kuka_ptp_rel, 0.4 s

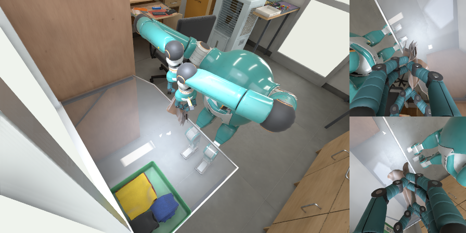R joints 129 77 -71 127 129 -91 -67, 330 -145 1006, -20 8 -98, -83 52 21, 0, tips 0 -7 146, 12 4 146, -12 4 146. L joints 142 39 -87 96 -48 83 52, 368 -58 998, -25 -4 -97, 83 -52 -19, 0, tips 0 6 146, 12 -6 146, -12 -5 146. Torso joints 381. Base. Camera 814 228 1574, -50 -38 -78, -71 69 12

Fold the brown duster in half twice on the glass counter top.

R: PTP_REL {A1 -3.50, A2 0.19, A3 3.12, A4 0.92, A5 3.46, A6 -0.79, A7 -13.55}
L: PTP_REL {A1 3.82, A2 2.01, A3 -2.70, A4 7.16, A5 5.82, A6 -4.80, A7 17.50}
